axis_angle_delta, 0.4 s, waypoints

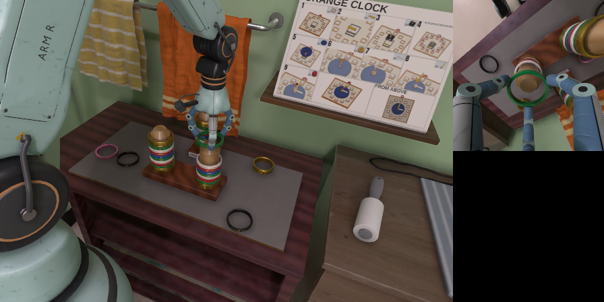R 417 -104 967, 0 0 -100, 89 45 0, 68, tips 0 -43 146, 36 21 146, -36 21 146. Base. Camera -165 -337 1411, 75 24 -62, 36 -93 8

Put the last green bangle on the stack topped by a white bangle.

position: 0.1 -0.1 -0.5; rotation: 0.92 -0.11 0.38 0.1; gripper: 5.3; thumb: 0.0 0.9 -0.2; index: -1.3 -0.5 -0.2; middle: 1.2 -0.6 -0.3
